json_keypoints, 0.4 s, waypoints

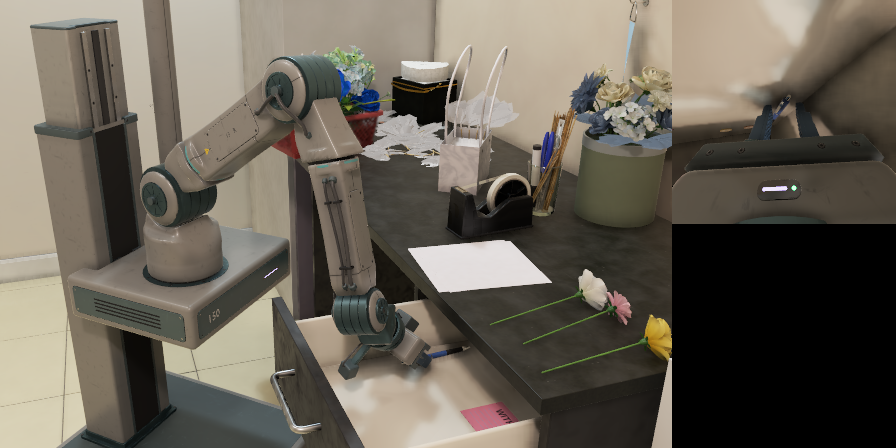R 526 41 18, 17 70 -70, -92 36 14, 33. Camera 892 -987 711, -42 83 -38, 89 45 -1
{"arm": {"points": [506.4, -42.6, 102.0, 551.0, 31.6, 14.7, 501.9, 50.6, 22.1]}}

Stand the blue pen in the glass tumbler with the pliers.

{"arm": {"points": [514.9, -49.3, 101.3, 552.5, 26.8, 14.1, 515.3, 41.2, 20.0]}}
